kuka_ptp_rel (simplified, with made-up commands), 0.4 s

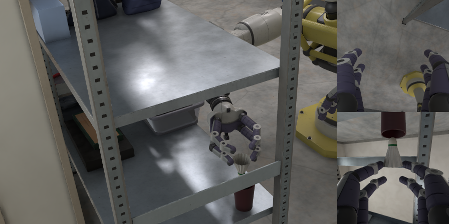R joints 110 4 -84 58 -54 18 46, 1084 299 536, 41 89 -19, -91 41 0, 58, tips 29 -41 235, 29 43 235, -29 35 233, -29 -35 233. L joints 156 55 -110 90 -67 104 -50, 772 526 630, 0 0 -100, 10 -99 0, 202, tips 29 117 235, 29 -117 235, -29 -117 235, -29 117 235. Torso joints 28. Camera 1918 1218 1445, -45 -74 -51, -83 56 -9

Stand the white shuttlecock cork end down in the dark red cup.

R: PTP_REL {A1 0.26, A2 -0.37, A3 -1.88, A4 0.88, A5 -0.56, A6 -4.34, A7 2.13}
R: GRIP(43.4)
